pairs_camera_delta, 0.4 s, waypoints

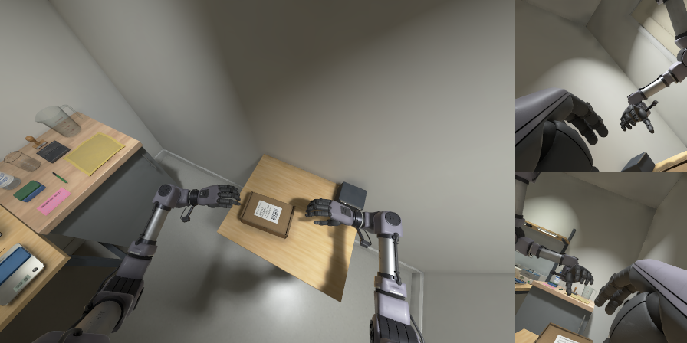R 219 184 679, -76 27 59, -60 -64 -48, 55, tips 15 12 125, 24 82 126, 5 82 126, -14 82 122, -36 83 109. L -98 131 694, 82 29 49, -57 41 71, 49, tips 15 -15 124, 23 -79 125, 5 -79 125, -14 -79 122, -35 -80 109. Base. Head 12 60. Camera 875, 0 -50 -87

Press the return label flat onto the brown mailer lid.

done
